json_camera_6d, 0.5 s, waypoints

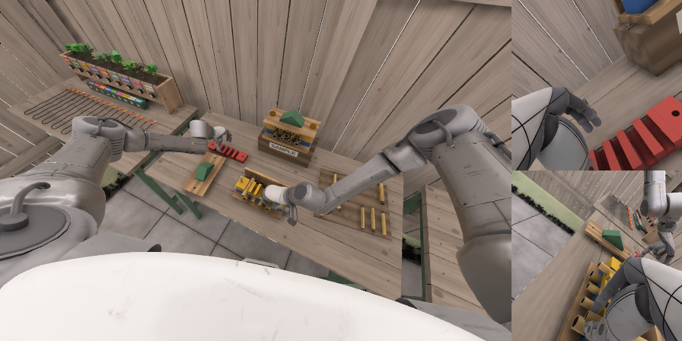R 60 145 733, -1 50 86, -85 -46 25, 5, tips 16 37 134, 17 68 135, 7 48 68, -11 47 60. L -173 -143 949, 2 53 85, -46 76 -46, 68, tips 12 -9 134, 25 -94 135, 7 -93 135, -11 -43 72. Base. Camera 770, 0 -55 -83
{"right": {"position": [0.060, 0.145, 0.733], "rotation": [-0.525, 0.733, -0.433, -0.851, -0.459, 0.255], "gripper": 0.005, "thumb": [0.016, 0.037, 0.134], "index": [0.017, 0.068, 0.135], "middle": [0.007, 0.048, 0.068], "ring": [-0.011, 0.047, 0.060]}, "left": {"position": [-0.173, -0.143, 0.949], "rotation": [0.890, 0.377, -0.256, -0.455, 0.761, -0.462], "gripper": 0.068, "thumb": [0.012, -0.009, 0.134], "index": [0.025, -0.094, 0.135], "middle": [0.007, -0.093, 0.135], "ring": [-0.011, -0.043, 0.072]}, "base": [0.000, 0.000, 0.000]}

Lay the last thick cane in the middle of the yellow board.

{"right": {"position": [0.061, 0.145, 0.732], "rotation": [-0.525, 0.733, -0.433, -0.851, -0.459, 0.255], "gripper": 0.009, "thumb": [0.016, 0.033, 0.134], "index": [0.017, 0.069, 0.135], "middle": [0.007, 0.047, 0.073], "ring": [-0.011, 0.043, 0.068]}, "left": {"position": [-0.173, -0.143, 0.948], "rotation": [0.895, 0.374, -0.245, -0.447, 0.767, -0.461], "gripper": 0.068, "thumb": [0.012, -0.009, 0.134], "index": [0.025, -0.093, 0.135], "middle": [0.007, -0.093, 0.135], "ring": [-0.011, -0.043, 0.072]}, "base": [0.000, 0.000, 0.000]}
